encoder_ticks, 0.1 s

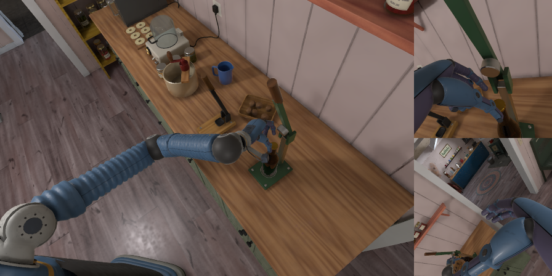R joints 92 31 -23 101 81 -88 114, 630 -107 785, 4 98 -18, 94 -10 -32, 116, tips 15 -27 139, 23 111 142, 6 111 142, -11 111 137. L joints 36 54 -5 109 9 -103 81, 715 673 274, 47 16 -87, -16 -95 -27, 31, tips 16 -9 144, 15 -73 143, 6 -35 80, -9 -32 70. Torso joints 406. Camera 679 240 1036, -22 47 -85, 97 19 -14
3091,2397,1781,3192,2971,1044,3343,116,15,-27,139,23,111,142,6,111,142,-11,111,137,2459,2660,1989,3283,2145,878,2965,31,16,-9,144,15,-73,143,6,-35,80,-9,-32,70,406

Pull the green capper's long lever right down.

3091,2397,1781,3193,2971,1044,3343,116,15,-27,139,23,111,142,6,111,142,-11,111,137,2447,2674,2018,3321,2163,847,2957,29,15,-10,144,15,-73,143,6,-34,80,-9,-32,70,406
